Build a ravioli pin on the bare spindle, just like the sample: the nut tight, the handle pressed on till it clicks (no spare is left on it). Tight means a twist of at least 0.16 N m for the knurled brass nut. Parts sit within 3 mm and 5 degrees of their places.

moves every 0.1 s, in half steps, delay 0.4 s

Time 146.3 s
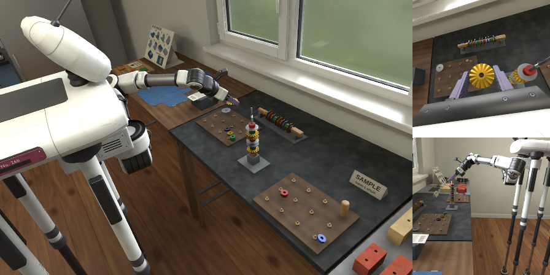C535 R517654527560571538553500415053e393620524

R551506456498502500500
R531504474
R513502489500502500500
hold
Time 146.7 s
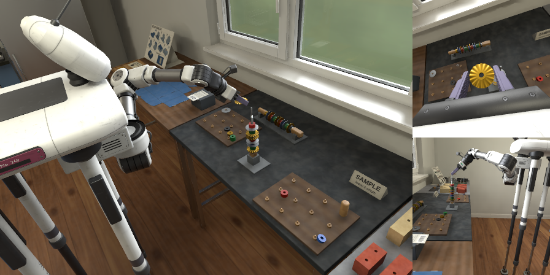C535 R527646509562571534548500412053e409618527

hold
hold
R498512500
R498526500
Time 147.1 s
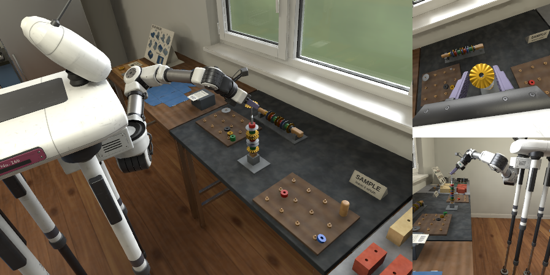C535 R534647502562571533547500412053e420617528

R500538500
R500542500
R500548500
R500556500
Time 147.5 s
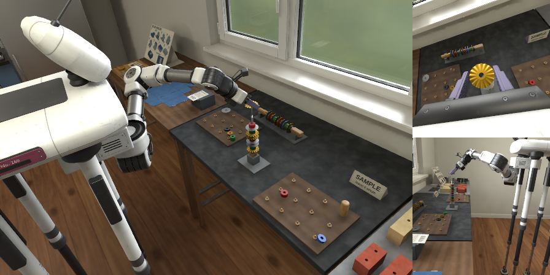C535 R534648502562571533547500412053e419617528

R500558498
R500552498
R498540500
R498526500
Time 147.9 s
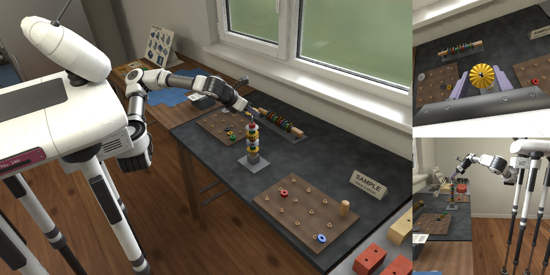C535 R534657502562571533547500412053e420621529

R500512500
hold
hold
hold
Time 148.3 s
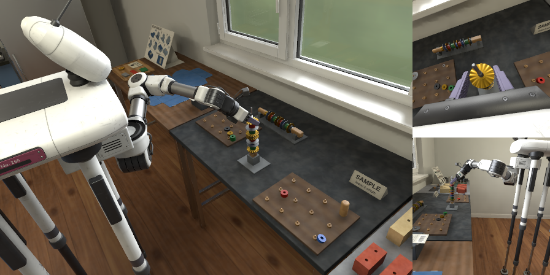C535 R534668502562571533547500412053e420626531

R500502500500500500514
R500502500500500500509
hold
hold
R500500500
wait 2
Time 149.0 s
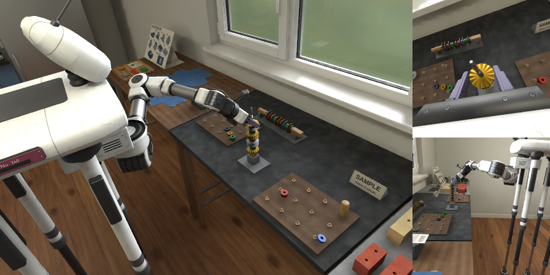C535 R534669502562571533547500412053e421627531

hold
R500500500500500500505
hold
R489496495
R471490485
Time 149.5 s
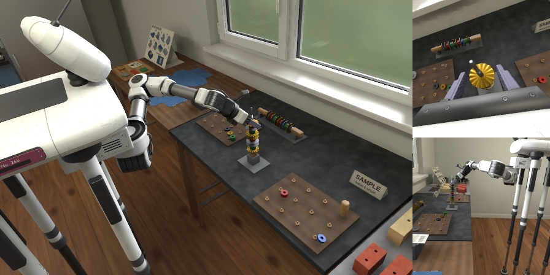C535 R534669502562571533547500412067e421627531

R454484467
R443484446
R461496427500502502476
R501518414501508506500e567472493
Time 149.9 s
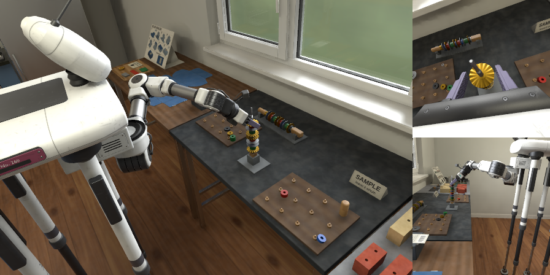C535 R533669502562571533547500412062e420627531

R534534407502512511500
R546540406502512511500
R548540406500512508500
R550538409500510508500
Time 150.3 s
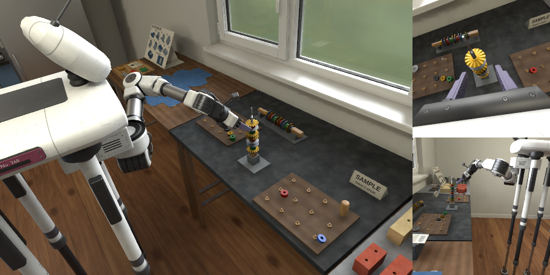C535 R524666491562571533546500411062e417624530

R550538409500510510500
R550538409500510508500
R548540408500512508500
R548538408500512508500
